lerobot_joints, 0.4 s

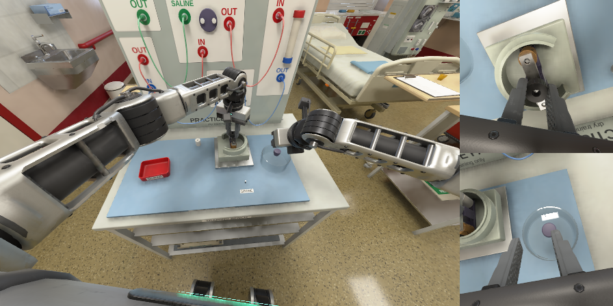R joints 66 43 -78 114 -140 73 62, 507 -123 168, 60 12 -79, 20 -98 0, 38. L joints 77 1 -78 40 -107 87 -163, 582 47 128, 1 0 -100, 36 93 0, 25. Torso joints 463. Base. Head 6 48. Camera 118 8 534, 66 7 -75, 11 -99 0
{"right_j1.pos": 65.9, "right_j2.pos": 43.0, "right_j3.pos": -78.0, "right_j4.pos": 114.4, "right_j5.pos": -140.4, "right_j6.pos": 73.2, "right_j7.pos": 61.7, "right_grip.pos": 35, "left_j1.pos": 77.3, "left_j2.pos": 0.8, "left_j3.pos": -78.2, "left_j4.pos": 39.6, "left_j5.pos": -107.3, "left_j6.pos": 87.4, "left_j7.pos": -163.0, "left_grip.pos": 22, "t1.pos": 463.0, "forward.pos": 0.0, "left.pos": 0.0, "turn_left.pos": 0.0, "pan.pos": 6.1, "tilt.pos": 48.4}

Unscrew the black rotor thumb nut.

{"right_j1.pos": 65.9, "right_j2.pos": 43.0, "right_j3.pos": -78.0, "right_j4.pos": 114.4, "right_j5.pos": -140.4, "right_j6.pos": 73.2, "right_j7.pos": 61.7, "right_grip.pos": 35, "left_j1.pos": 77.3, "left_j2.pos": 0.8, "left_j3.pos": -78.1, "left_j4.pos": 39.5, "left_j5.pos": -107.3, "left_j6.pos": 87.4, "left_j7.pos": -160.6, "left_grip.pos": 0, "t1.pos": 463.0, "forward.pos": 0.0, "left.pos": 0.0, "turn_left.pos": 0.0, "pan.pos": 6.1, "tilt.pos": 48.4}
